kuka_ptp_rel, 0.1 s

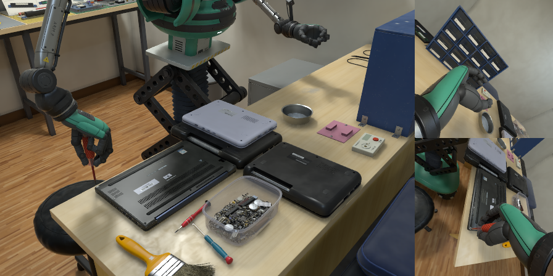R joints 8 128 -82 90 16 57 27, 135 -633 97, -5 -18 -98, 56 81 -18, 10, tips 16 33 124, 23 59 126, 6 56 125, -10 43 56, -22 42 51. L joints -66 59 31 138 41 22 95, 363 211 207, 37 -93 -2, -93 -36 -3, 42, tips 15 -18 124, 23 -75 126, 6 -75 125, -10 -40 66, -21 -39 60. Torso joints 228. Base. Camera 765 -1092 584, -47 72 -51, 84 54 -2

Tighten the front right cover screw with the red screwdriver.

R: PTP_REL {A1 -1.44, A2 -0.62, A3 2.65, A4 -1.18, A5 -5.77, A6 2.42, A7 -6.33}
R: GRIP(0.6)
L: PTP_REL {A1 0.06, A2 0.02, A3 -0.05, A4 -0.02, A5 0.02, A6 -0.02, A7 -0.02}
L: GRIP(42.0)
